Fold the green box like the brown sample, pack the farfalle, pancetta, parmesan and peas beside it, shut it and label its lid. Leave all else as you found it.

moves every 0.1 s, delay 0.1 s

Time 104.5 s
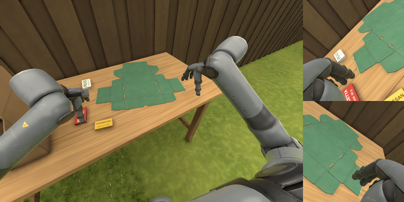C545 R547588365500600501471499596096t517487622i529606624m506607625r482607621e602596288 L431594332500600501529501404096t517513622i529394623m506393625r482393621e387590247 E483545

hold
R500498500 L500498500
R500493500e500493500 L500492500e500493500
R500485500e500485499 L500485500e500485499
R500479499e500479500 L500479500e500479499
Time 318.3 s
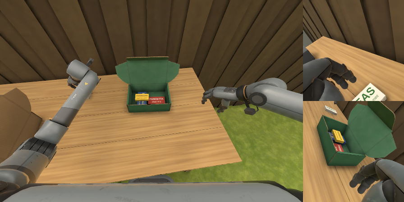C553 R575623335496600504428494570063t517507624i527587625m506587625r484587621e629547241 L396634383505597525599500483083t517503623i528404625m506404624r483404621e409604276 E499553

L485506510500482500500
L486515508500485501500
L489523506500489501500
L494517503
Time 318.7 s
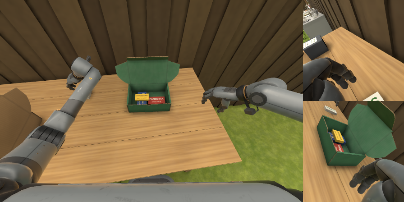C553 R575623335496600504428494570063t517507624i527587625m506587625r484587621e629547241 L390640386499597525600500503083t517503623i528404625m506404624r483404621e415601283 E499553

hold
L500500500501500500500
hold
hold
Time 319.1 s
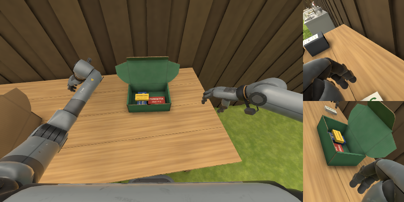C553 R575623335496600504428494570063t517507624i527587625m506587625r484587621e629547241 L390641387499597526600500504083t517503623i528404625m506404624r483404621e415601284 E499553

L499517500500499500500
L499533499500498500500
L499536499
L500528500
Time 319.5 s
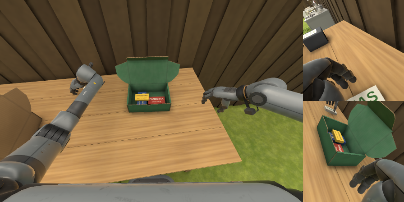C553 R575623335496600504428494570063t517507624i527587625m506587625r484587621e629547241 L390652386499597526600500505083t517503623i528404625m506404624r483404621e418603284 E499553

L500515500
hold
hold
L500502500
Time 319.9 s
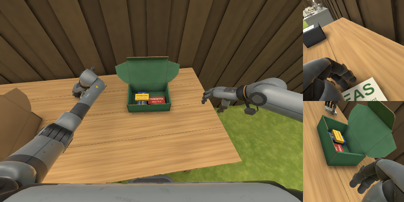C553 R575623335496600504428494570063t517507624i527587625m506587625r484587621e629547241 L390656387498597526600501505082t517503623i528405625m506404624r483403621e419603285 E499553

Lt500497501i500503500m500502501r500503500
L500500500t500494501i500502500
Lt500490501i500504500m500503500r501507500
L500499500t500489501i500504501m500503500
Lt501490500i500505501m500503500r501506500
Lt501492500i500505500m500504500r500504500
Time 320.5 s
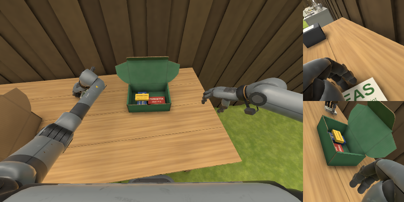C553 R575623335496600504428494570063t517507624i527587625m506587625r484587621e629547241 L390656387498597526600500505066t517491624i528410625m506408625r484410621e419603284 E499553

Li500504500m500504500r500504500
Lt500504499i500497499m500502500r500502500
Li500501499m500504500r500502500
Lt500501500i500501500m500501500
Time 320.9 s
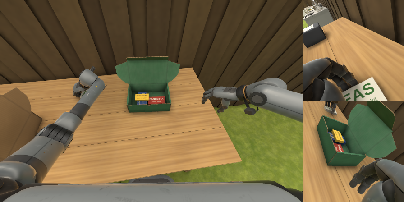C553 R575623335496600504428494570063t517507624i527587625m506587625r484587621e629547241 L390656387498597526600500505062t517489624i527411625m506411625r484413621e419603284 E499553

Lt500493500i500504500m500502500r500503500
Lt500495500i500504500m500504500r500505500
Lt500497500i500504500m500505500r500505500
Lt500502500i500505500m500505500r500500501
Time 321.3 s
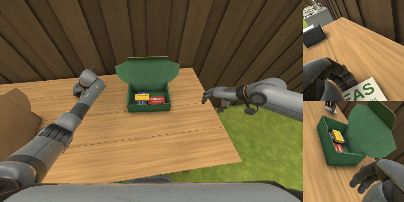C553 R575623335496600504428494570063t517507624i527587625m506587625r484587621e629547241 L390656387498597526600500505055t517487624i527416625m506416625r484417621e419603284 E499553

Li500505500m500505500r500499500
Lt499500500i500500499m500500499r500501500
Lt500494500i500501500m500500499r500501500
Lt500489499i500502500r500501500
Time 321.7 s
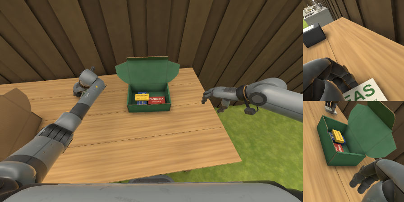C553 R575623335496600504428494570063t517507624i527587625m506587625r484587621e629547241 L390656387498597526600500505055t517489624i527418624m506418624r484417621e419603284 E499553

Lt501488499i500505500m500502500r500502500
Lt501491499m500503500
Lt501490499i499507500m500505500
hold
Lm500504500
hold
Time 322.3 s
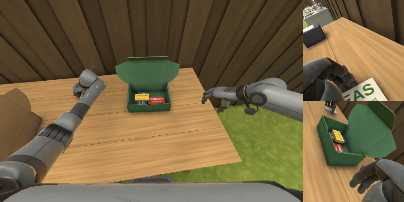C553 R575623335496600504428494570063t517507624i527587625m506587625r484587621e629547241 L390655387498597526600500505051t517486624i527419625m506418625r484418621e419603284 E499553

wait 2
L500482500
L500464500
L500455501
L500456500e490492503
